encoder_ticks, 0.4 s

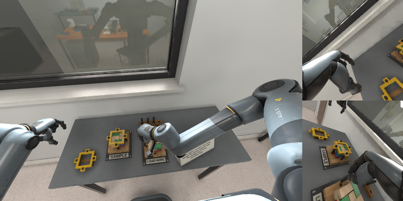R joints 71 57 -114 128 0 -46 95, 408 -9 928, 5 5 -100, 78 63 7, 0, tips 17 38 123, 24 53 124, 6 56 124, -14 42 56. L joints -19 45 9 130 38 -70 17, 454 395 1000, 1 0 -100, -100 1 -1, 41, tips 17 -7 123, 27 -85 125, 6 -44 75, -13 -40 67. Torso joints 762. Base. Camera 130 -11 1517, 68 -9 -72, -13 -99 0
2858,2694,747,3510,2043,1528,3126,0,17,38,123,24,53,124,6,56,124,-14,42,56,1831,2559,2156,3524,2484,1254,2240,41,17,-7,123,27,-85,125,6,-44,75,-13,-40,67,762,0,0,2048

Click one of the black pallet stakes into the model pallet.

2844,2702,744,3509,2014,1523,3126,0,21,62,113,23,41,119,6,43,118,-13,42,56,1831,2559,2156,3524,2484,1254,2240,41,17,-7,124,27,-85,125,6,-44,75,-13,-40,67,762,0,0,2048
